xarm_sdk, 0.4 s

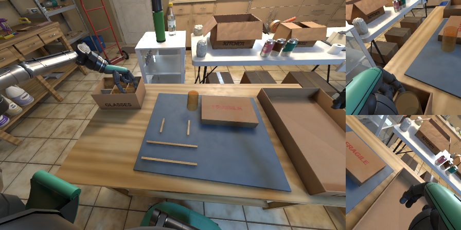R 502 -326 205, 0 0 -100, 93 37 0, 60, tips 15 9 124, 23 84 125, 7 85 125, -10 40 66, -21 39 60. L 547 419 105, -20 -36 -91, -89 47 1, 30, tips 15 -15 125, 15 -74 125, 6 -45 62, -10 -43 56, -22 -42 50. Base. Head 20 40. Camera 152 29 474, 60 26 -75, 34 -94 -6
right.set_servo_cartesian([501.9, -325.7, 204.8, -179.8, -0.2, 111.9])
right.set_gripper_position(530)
right.move_thumb(15.0, 9.4, 124.3)
right.move_index(23.3, 84.0, 125.1)
right.move_middle(6.5, 84.5, 125.5)
right.move_ring(-9.8, 40.3, 66.1)
right.move_little(-21.4, 39.1, 59.8)
left.set_servo_cartesian([547.0, 419.0, 104.8, 179.5, -24.6, -117.5])
left.set_gripper_position(262)
left.move_thumb(15.0, -15.1, 124.6)
left.move_index(15.4, -74.5, 125.4)
left.move_middle(6.2, -45.0, 62.4)
left.move_ring(-9.7, -43.1, 55.6)
left.move_little(-21.9, -41.8, 50.4)
base.move(0.0, 0.0, 0.0)
head.move(19.9, 40.0)

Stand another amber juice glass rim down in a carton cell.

right.set_servo_cartesian([501.7, -326.1, 204.9, -179.8, -0.2, 111.9])
right.set_gripper_position(533)
right.move_thumb(14.8, 9.2, 124.3)
right.move_index(23.4, 83.8, 125.1)
right.move_middle(6.6, 84.5, 125.5)
right.move_ring(-9.7, 40.4, 66.6)
right.move_little(-21.0, 39.3, 60.3)
left.set_servo_cartesian([547.0, 419.0, 98.3, 179.4, -24.6, -117.5])
left.set_gripper_position(125)
left.move_thumb(16.0, -26.3, 123.4)
left.move_index(16.6, -63.2, 123.6)
left.move_ring(-9.8, -43.3, 55.5)
left.move_little(-21.5, -41.4, 50.7)
